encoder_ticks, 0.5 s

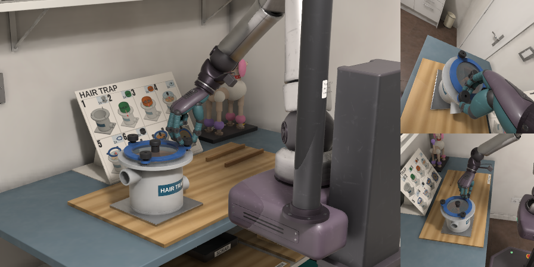R joints 36 22 24 110 37 51 -108, 458 5 196, 0 0 -100, 34 94 0, 24, tips 15 27 124, 24 66 125, 7 65 125, -10 40 63, -21 39 57. Torso joints 729. Base. Camera -712 1014 685, 71 -64 -29, -67 -74 0
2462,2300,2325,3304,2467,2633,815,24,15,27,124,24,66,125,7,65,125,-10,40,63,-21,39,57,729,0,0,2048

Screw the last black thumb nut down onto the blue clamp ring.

2378,2152,2289,3486,2613,2257,1210,8,16,39,121,23,60,123,6,61,123,-10,40,58,-21,40,53,729,0,0,2048
